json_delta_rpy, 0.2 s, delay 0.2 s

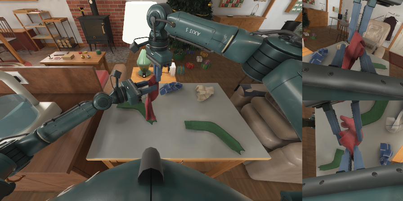R 512 -26 1056, 0 0 -100, 88 47 -1, 7. L 499 -4 1028, 47 -88 -1, -88 -47 0, 34. Base. Head 0 45. Camera 111 0 1321, 71 0 -71, 0 -100 0

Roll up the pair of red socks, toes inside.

{"right": {"position": {"x": 0.0, "y": -0.9, "z": -4.4}, "grip": 0.05}}
